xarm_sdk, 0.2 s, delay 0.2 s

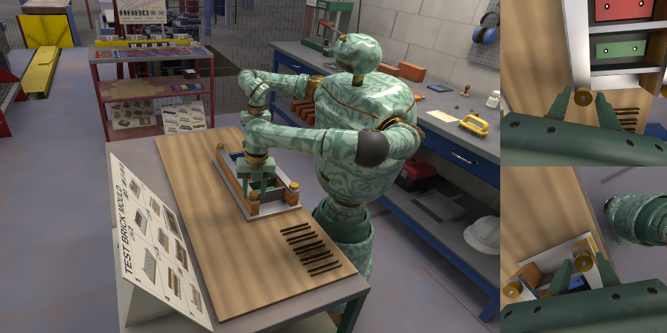R 412 -168 962, 0 0 -100, -98 20 0, 42. L 555 153 962, 0 1 -100, -95 30 0, 43. Base. Camera 899 853 1564, -35 -76 -54, -92 39 5
right.set_servo_cartesian([412.3, -168.4, 962.3, 179.8, 0.1, -101.5])
right.set_gripper_position(322)
left.set_servo_cartesian([554.9, 153.1, 962.3, 179.9, 0.3, -107.3])
left.set_gripper_position(330)
base.move(0.0, 0.0, 0.0)

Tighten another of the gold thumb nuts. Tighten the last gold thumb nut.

right.set_servo_cartesian([412.1, -168.5, 972.1, 179.8, 0.1, -101.7])
right.set_gripper_position(299)
left.set_servo_cartesian([555.7, 153.2, 970.1, 179.9, 0.3, -107.4])
left.set_gripper_position(299)
base.move(-0.1, 0.0, 0.0)
